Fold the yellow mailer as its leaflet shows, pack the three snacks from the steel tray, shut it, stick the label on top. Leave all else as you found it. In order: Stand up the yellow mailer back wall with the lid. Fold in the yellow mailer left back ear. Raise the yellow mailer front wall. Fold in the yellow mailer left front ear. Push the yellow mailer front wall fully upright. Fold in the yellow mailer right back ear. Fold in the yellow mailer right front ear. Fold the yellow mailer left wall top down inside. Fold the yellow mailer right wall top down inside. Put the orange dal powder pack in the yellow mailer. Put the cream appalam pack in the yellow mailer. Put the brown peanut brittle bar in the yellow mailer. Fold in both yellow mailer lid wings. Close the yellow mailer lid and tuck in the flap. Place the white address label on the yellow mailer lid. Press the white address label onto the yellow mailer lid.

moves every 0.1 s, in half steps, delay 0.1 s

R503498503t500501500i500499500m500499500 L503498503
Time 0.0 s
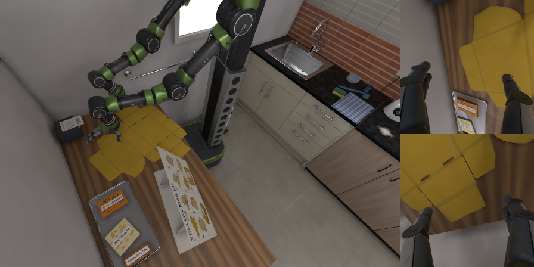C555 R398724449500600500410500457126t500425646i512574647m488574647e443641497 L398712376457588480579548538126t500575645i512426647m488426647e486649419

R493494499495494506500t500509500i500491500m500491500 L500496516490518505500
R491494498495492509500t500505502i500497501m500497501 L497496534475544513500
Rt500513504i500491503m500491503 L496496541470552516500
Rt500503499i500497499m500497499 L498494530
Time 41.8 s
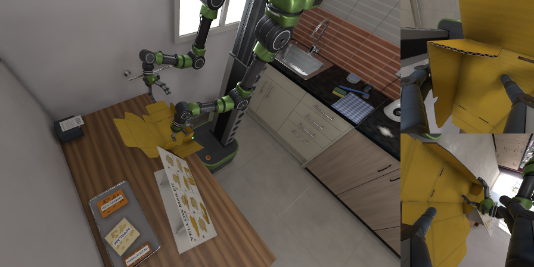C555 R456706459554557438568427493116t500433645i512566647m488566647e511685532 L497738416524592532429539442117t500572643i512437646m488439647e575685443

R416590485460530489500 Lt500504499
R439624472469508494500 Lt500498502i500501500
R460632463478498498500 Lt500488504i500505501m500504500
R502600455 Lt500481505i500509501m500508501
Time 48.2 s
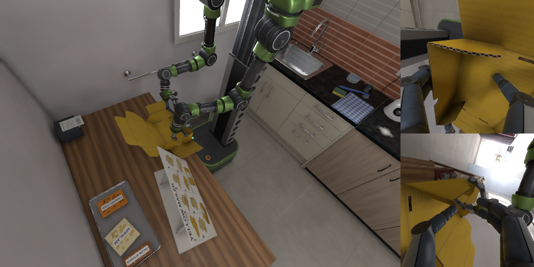C555 R478723451547531417548412494035t500473646i512525646m488525646e532685544 L497739416524591533429540442096t500557646i512444647m488444646e574685443

R428434468509562472500t500500499
R435448445494574454500
R436456443487580446500
R436462452488580443500
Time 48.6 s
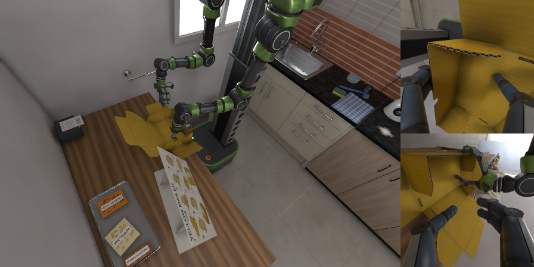C555 R465711448523537410534410472035t500473645i512525646m488525646e528685542 L497739416524591533429540442096t500557646i512444647m488444646e574685443

R436468459488580440500
R438474468490580439500
R439480475491578438500
R445488483493578437500
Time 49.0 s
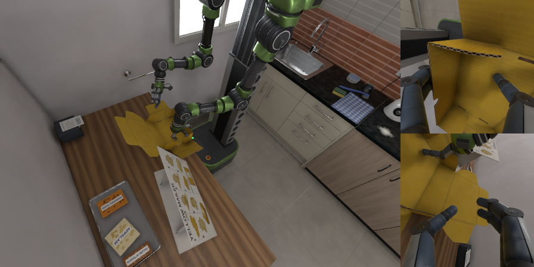C555 R453705440489528405488404473035t500473645i512525646m488525646e525686540 L497739416524591533429540442096t500557646i512444647m488444646e574685443

R449494487493576437500
R455502495494576435500
R463506499496574434500
R471510503497574433500
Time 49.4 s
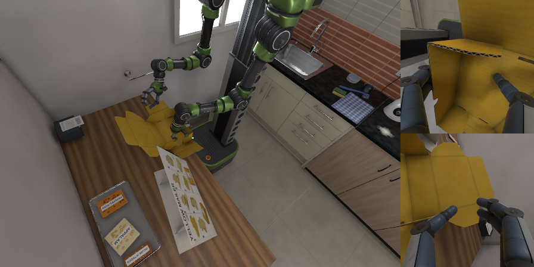C555 R443704438459535416445417492035t500473645i512525646m488525646e522686537 L497739416524591533429540442096t500557646i512444647m488444646e574685443

R481514505499574432500
R492520509499572432500
R503522510500572430500
R514522512502570429500
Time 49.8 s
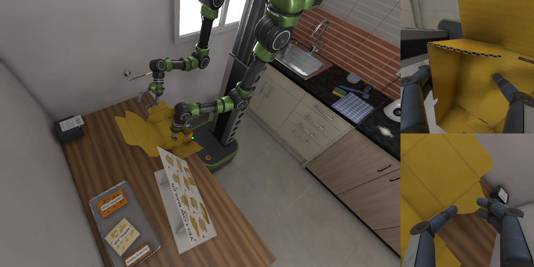C555 R438706439444554437420445524035t500473645i512525646m488525646e518685534 L497739416524591533429540442096t500557646i512444647m488444646e574685443

R525520508505568429500
R536518507506568428500
R546518506508566427500
R557512503507566425500
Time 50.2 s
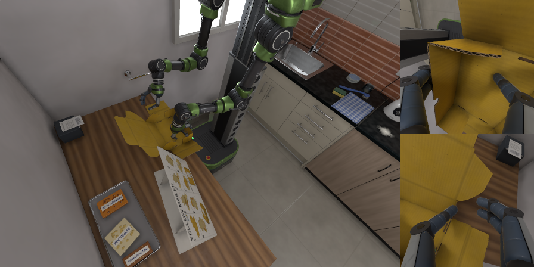C555 R441711441451577461420478556035t500473645i512525646m488525646e515685531 L497739416524591533429540442096t500557646i512444647m488444646e574685443

R561508502508562430500
R547504501506544449500
hold
hold
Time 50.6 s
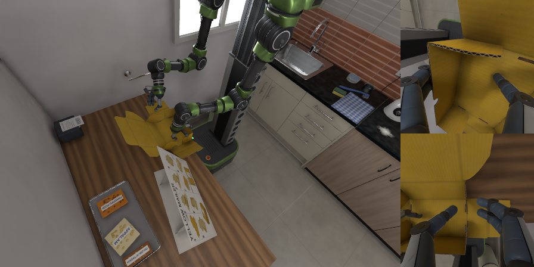C555 R451713442475594478442503581035t500473645i512525646m488525646e513685528 L497739416524591533429540442096t500557646i512444647m488444646e574685443

R503500500500502497500
hold
hold
R499518498500500503500
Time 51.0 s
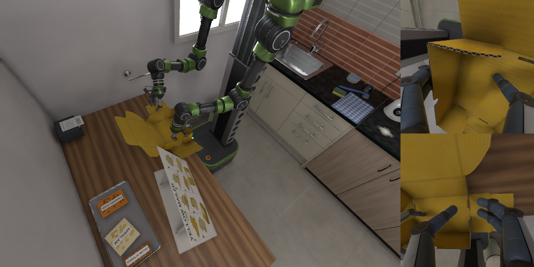C555 R452713442478595479445505583035t500473645i512525646m488525646e513684528 L497739416524591533429540442096t500557646i512444647m488444646e574685443

R496538495498500504500
R495554494497500505500
R491556492
R490554490498500504500
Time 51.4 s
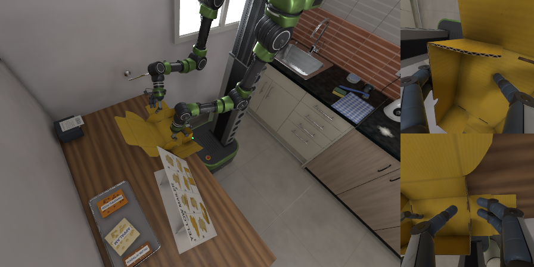C555 R452718442477595479445505583035t500473645i512525646m488525646e514685529 L497739416524591533429540442096t500557646i512444647m488444646e574685443

R487550490
R491536492
hold
hold
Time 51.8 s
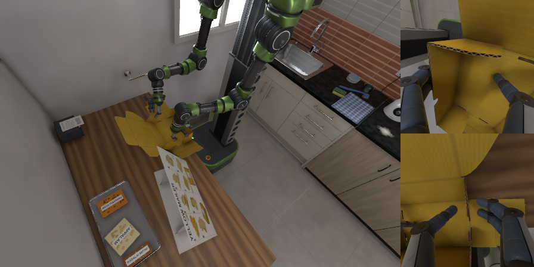C555 R450727440475594478445505583035t500473645i512525646m488525646e514685529 L497739416524591533429540442096t500557646i512444647m488444646e574685443

hold
Rt500504500i500496500m500496500
hold
Rt500504500i500496500m500496500
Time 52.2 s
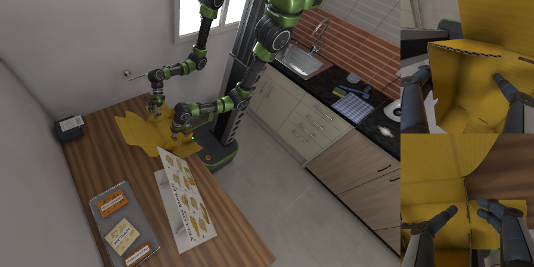C555 R449727440475594478445505583032t500475645i512524646m488524646e514685529 L497739416524591533429540442096t500557646i512444647m488444646e574685443

Rt500504500i500496500m500496500
Rt500504500i500496500m500496500
Rt500504500i500496500m500496500
Rt500504500i500496500m500496500
